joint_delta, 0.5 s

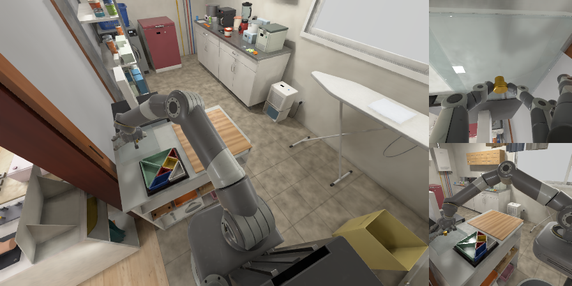R joints -6 60 37 75 -74 41 -36, 773 358 77, 45 16 -88, -9 99 13, 24, tips 0 -26 175, 30 116 164, 0 22 178, -30 114 166. Torso joints 792. Base. Camera 10 128 814, 57 -24 -79, -39 -92 0

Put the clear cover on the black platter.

R536402524593529508503485t500526489i500485510m500459479r500486508 B500500500
